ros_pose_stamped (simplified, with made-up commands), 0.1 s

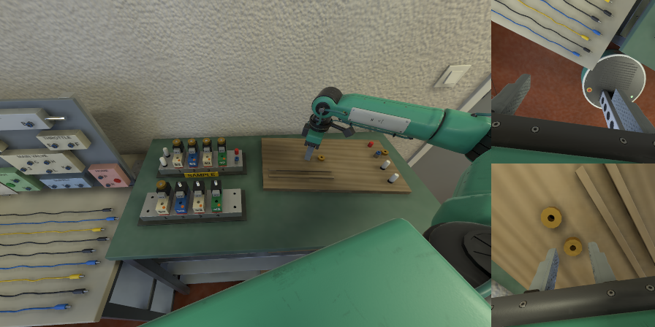R 513 -423 52, -1 0 -100, -69 73 1, 40. L 383 448 290, 0 0 -100, 0 -100 0, 110. Base. Head -20 49. Camera 127 -27 560, 62 -23 -75, -34 -94 0
right_pose: {position: {x: 0.5130, y: -0.4229, z: 0.0518}, orientation: {x: 0.369, y: -0.929, z: -0.001, w: 0.005}}
right_gripper: {position: 0.0402}
left_pose: {position: {x: 0.3825, y: 0.4477, z: 0.2898}, orientation: {x: 1.000, y: 0.000, z: -0.001, w: 0.000}}
left_gripper: {position: 0.1100}
base: {forward: 0.0000, left: 0.0000, turn_left: 0.000}
head: {pan: -0.350, tilt: 0.849}

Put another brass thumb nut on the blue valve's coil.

right_pose: {position: {x: 0.5128, y: -0.4231, z: 0.0375}, orientation: {x: 0.369, y: -0.929, z: 0.002, w: 0.003}}
left_pose: {position: {x: 0.3823, y: 0.4477, z: 0.2899}, orientation: {x: 1.000, y: 0.000, z: -0.001, w: 0.000}}
base: {forward: 0.0000, left: 0.0001, turn_left: 0.000}
